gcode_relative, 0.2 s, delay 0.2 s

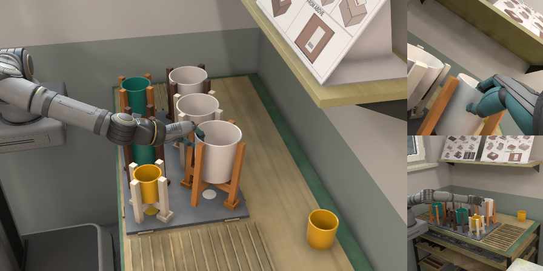R 537 -338 204, 51 22 -83, 86 -10 50, 3, tips 11 30 105, 20 46 105, 5 44 105. Base. Camera 358 -1277 929, 17 79 -59, 98 -21 -1

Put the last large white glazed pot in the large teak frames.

G91 G1 X-5.7 Y-3.1 Z-1.5 A0.2 B-1.0 C0.2 S0.0
